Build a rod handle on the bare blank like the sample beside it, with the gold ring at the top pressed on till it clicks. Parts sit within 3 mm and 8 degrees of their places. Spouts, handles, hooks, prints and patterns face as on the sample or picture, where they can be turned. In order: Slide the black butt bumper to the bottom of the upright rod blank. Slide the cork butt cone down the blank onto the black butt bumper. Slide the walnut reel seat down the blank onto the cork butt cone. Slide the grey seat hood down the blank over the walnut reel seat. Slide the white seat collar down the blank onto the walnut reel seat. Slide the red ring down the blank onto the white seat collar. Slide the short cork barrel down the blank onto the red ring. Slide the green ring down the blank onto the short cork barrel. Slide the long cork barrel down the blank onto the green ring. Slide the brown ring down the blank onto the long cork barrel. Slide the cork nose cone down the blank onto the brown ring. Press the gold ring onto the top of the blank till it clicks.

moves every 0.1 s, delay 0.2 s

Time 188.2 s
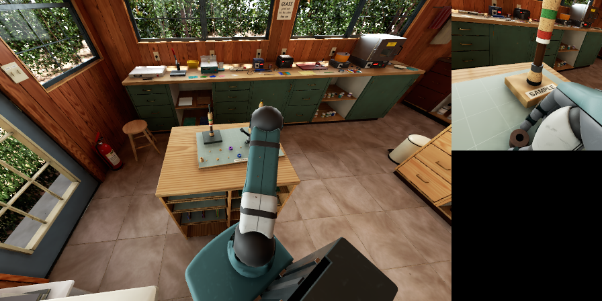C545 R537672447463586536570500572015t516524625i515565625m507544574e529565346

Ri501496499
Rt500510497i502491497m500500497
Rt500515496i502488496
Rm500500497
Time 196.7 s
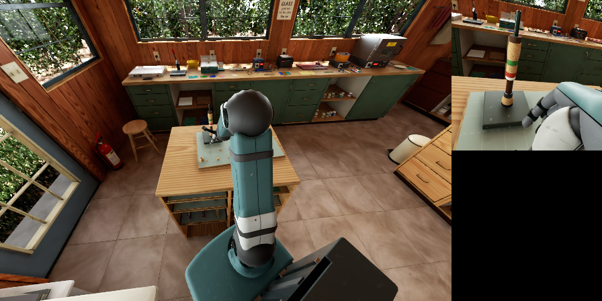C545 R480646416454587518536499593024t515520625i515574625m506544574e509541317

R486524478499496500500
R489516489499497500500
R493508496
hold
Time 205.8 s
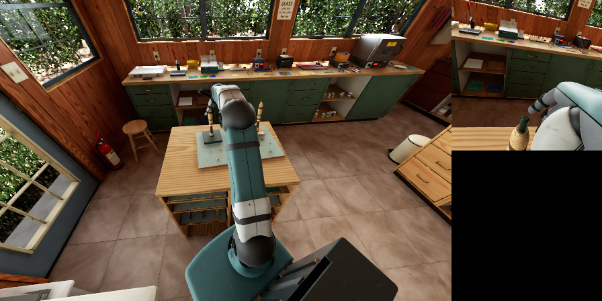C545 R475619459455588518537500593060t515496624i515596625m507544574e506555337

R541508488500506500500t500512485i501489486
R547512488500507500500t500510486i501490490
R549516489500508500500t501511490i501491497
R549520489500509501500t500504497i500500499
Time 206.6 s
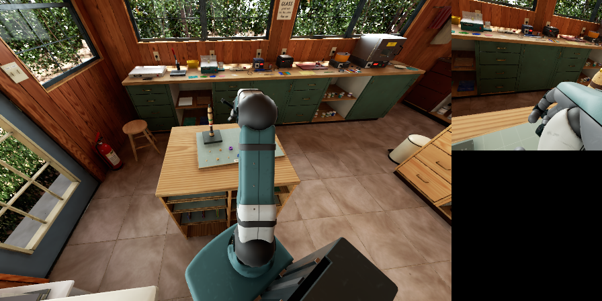C545 R509630451458587528556500583022t516520607i517572607m507544573e517548331

R549524491501509500500
R548525492501509500500t500503499i500495498m500500498
R548526492500509501500t500499500i500499500m499500500
R548526493500509501500t500503499i500497499m500500499
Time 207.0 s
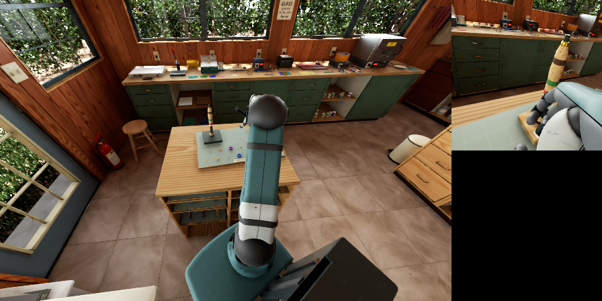C545 R530640447462586534566500575018t517523606i518569608m507544574e523549332

R547527493501508500500t500500501i499503501m500500501
R547527493501508500500
R546528494500508500500
R542529496500507500500i500501500
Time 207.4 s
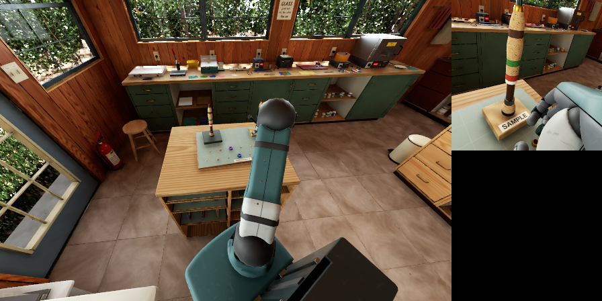C545 R550652444466585539575500566016t517525606i517568607m506544574e531553335

R535527498501506500500
R523521500
R511514502500502500500
R504506501
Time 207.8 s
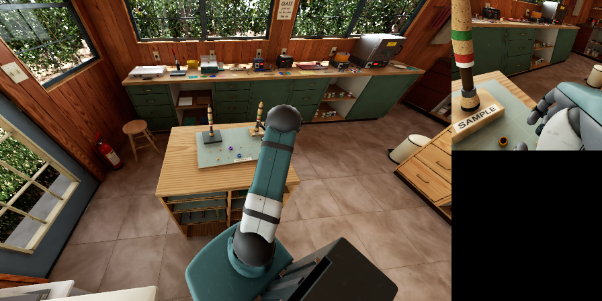C545 R566664444469585543581500558017t517525607i517569607m506544574e538560340

R502501500
hold
hold
R497502503500499500500
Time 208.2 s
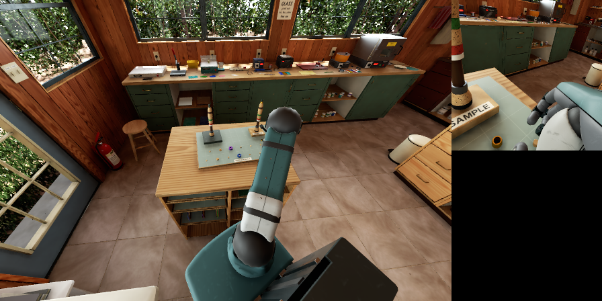C545 R568666444470585543582500557017t517525607i517569607m506544574e540563342

R494505507500498500500
R490510514500497500500
R487514519500497500500
R488517515500497500500
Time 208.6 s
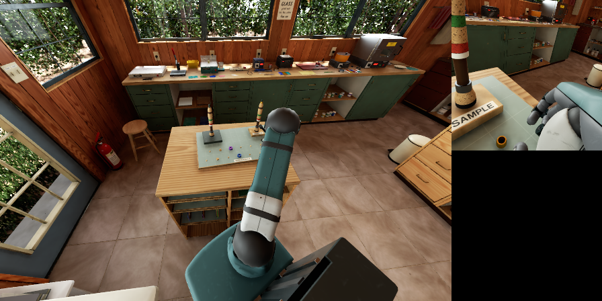C545 R566668446469585542581500559017t517525607i517569607m506544574e540564343

R492518509
R497515504
R499510501
R500505500
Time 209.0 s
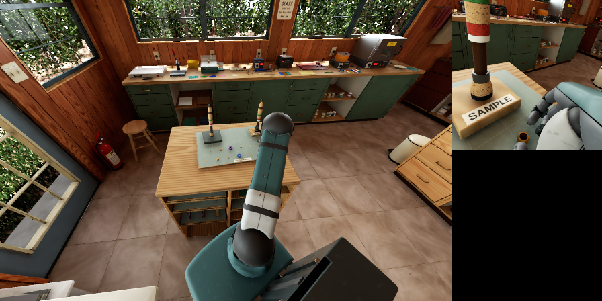C545 R562675452468585541579500561017t517525607i517569607m506544574e539571348

hold
hold
Rt500505500i500495501
hold
Ri500495500
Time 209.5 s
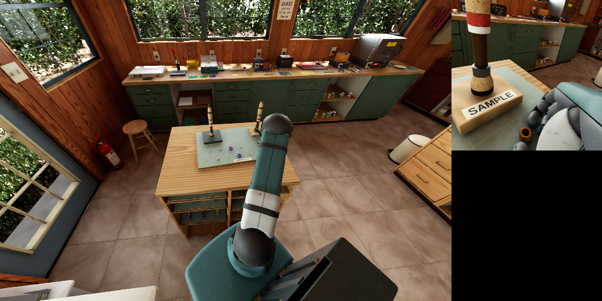C545 R562677452468585541579500561017t517524607i517569607m506544574e539573349

Ri501494500
Ri501494500
Rt501502500i501494500
Rt500503500i500494500
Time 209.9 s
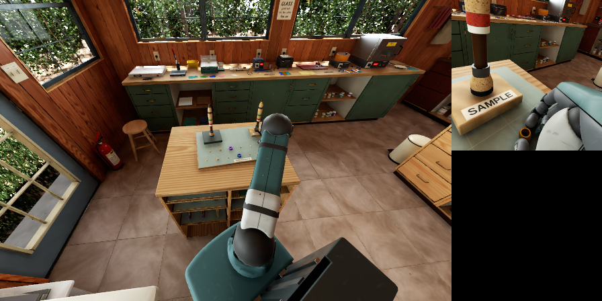C545 R562677452468585541579500561010t517529607i518564608m506544574e539573349

Rt500504500i500494500
Rt500501499i500499499
Rt500501498i501498497m500500499
Rt500503498i501496497m500500497
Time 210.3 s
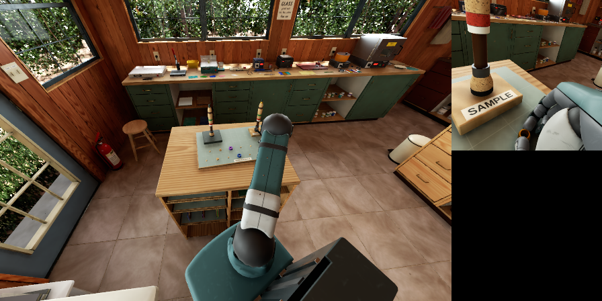C545 R562677452468585541579500561004t518531607i518558609m506544574e539573349

Rt500502499i500497499
Rt500501499m500500497
Rm500500497
Rm500500497
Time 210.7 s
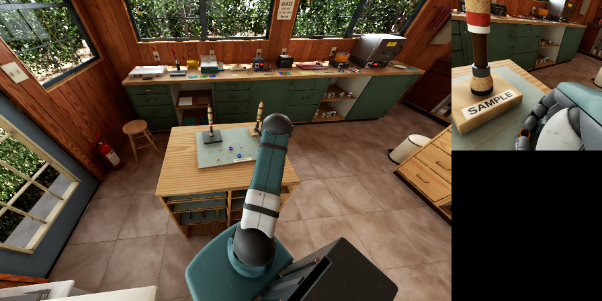C545 R562677452468585541579500561004t518532607i518558608m506544572e539573349

R500499500m500500497
R499494500
R497486500
R488477501500498500500
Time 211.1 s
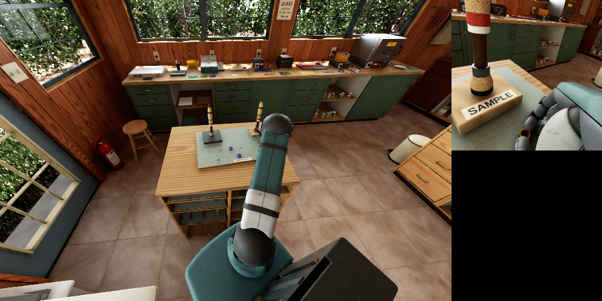C545 R562677452468585541579500561005t518531606i518558608m507544568e539573349

R477469502500496500500
R467466503500495500500
R460465503500494500500
R457465503500493500500
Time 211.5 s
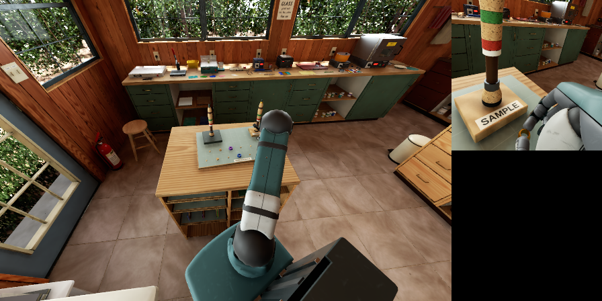C545 R557668452467585540577500563005t518531606i518558608m507544567e536567346

R455466503500493500500
R455466504500493500500
R454467504500492500500
R454467504500492500500i501497498
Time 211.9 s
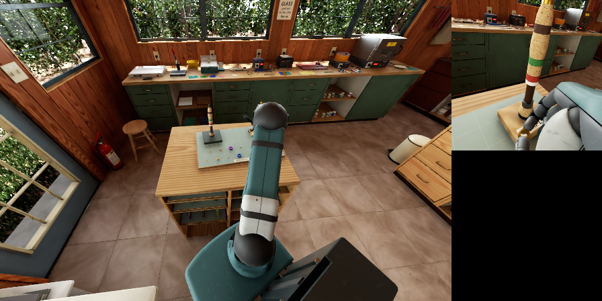C545 R539653453463585537571500571005t518531606i518558608m507544567e528558341

R454467504500493500500
R454467504500493500500
R453467503500493500500t500502499m500500499
R453468503499493500500t500501499
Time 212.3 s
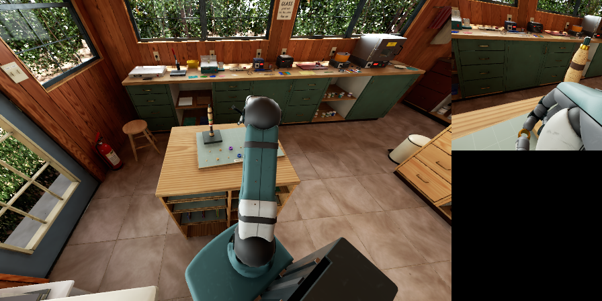C545 R520638455459585533562500578005t518531606i519558608m507544567e521553336

R454467504500493500500t500502499i500496498
R454468504500493500500m500501498
R454468504500493500500t500503498i501495497
R456468504500493500500i501494497m500501498
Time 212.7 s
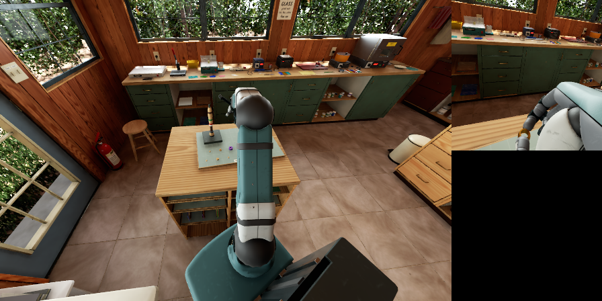C545 R500624456456585528553500585004t518532606i519558608m507544567e515550333

R460471504500494500500t500504497m500500498
R470478504500496500500
R481486503500497500500
R491494502t500502498i501494497
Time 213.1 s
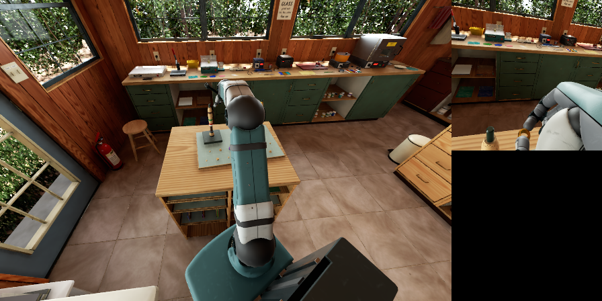C545 R482610458453585523544500590004t518532607i518558608m507545564e509550333

R497498501t500500499i501496498
Rm500500501
Rm500500502
R499500500m500500503
